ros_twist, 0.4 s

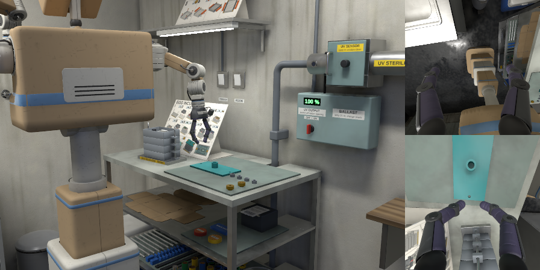R 119 -561 129, -10 -1 -99, -11 99 0, 28, tips 0 -22 146, 0 22 147. L 431 124 398, 1 0 -100, -1 -100 0, 126, tips 0 75 146, 0 -74 147. Base. Camera -1263 429 458, 80 -58 -18, -59 -81 -1

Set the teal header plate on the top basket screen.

right_twist: {linear: {x: -0.155, y: -0.037, z: -0.106}, angular: {x: 0.00, y: 0.07, z: -0.08}}
right_gripper: {position: 0.028}
right_thumb: {thumb_x: 0.000, thumb_y: 0.000, thumb_z: 0.000}
right_index: {index_x: 0.000, index_y: 0.000, index_z: 0.000}
left_twist: {linear: {x: 0.000, y: 0.000, z: 0.000}, angular: {x: 0.00, y: 0.00, z: 0.00}}
left_gripper: {position: 0.126}
left_thumb: {thumb_x: 0.000, thumb_y: 0.000, thumb_z: 0.000}
left_index: {index_x: 0.000, index_y: 0.000, index_z: 0.000}
cmd_vel: {linear: {x: 0.000, y: 0.000}, angular: {z: 0.000}}
